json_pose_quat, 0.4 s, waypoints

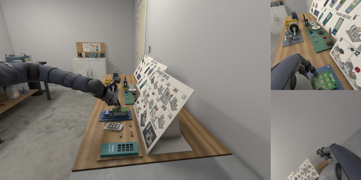R 434 -92 348, 5 100 6, 100 -5 4, 96, tips 15 -12 123, 21 106 124, 4 106 125, -13 107 122, -28 104 102. L 488 653 59, 47 11 -87, 22 -98 -1, 19, tips 15 -23 125, 15 -69 125, 7 -45 64, -10 -42 57, -22 -41 52. Camera 629 -11 409, -7 94 -34, 100 8 2
{"right": {"position": [0.434, -0.092, 0.348], "rotation": [0.491, -0.486, -0.485, -0.536], "gripper": 0.096, "thumb": [0.015, -0.012, 0.123], "index": [0.021, 0.106, 0.124], "middle": [0.004, 0.106, 0.125], "ring": [-0.013, 0.107, 0.122], "little": [-0.028, 0.104, 0.102]}, "left": {"position": [0.488, 0.653, 0.059], "rotation": [0.031, -0.962, -0.106, -0.248], "gripper": 0.019, "thumb": [0.015, -0.023, 0.125], "index": [0.015, -0.069, 0.125], "middle": [0.007, -0.045, 0.064], "ring": [-0.010, -0.042, 0.057], "little": [-0.022, -0.041, 0.052]}}

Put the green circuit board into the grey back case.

{"left": {"position": [0.483, 0.665, 0.045], "rotation": [0.023, -0.963, -0.111, -0.246], "gripper": 0.003, "thumb": [0.015, -0.031, 0.123], "index": [0.016, -0.061, 0.124], "middle": [0.007, -0.045, 0.063], "little": [-0.022, -0.042, 0.051]}}
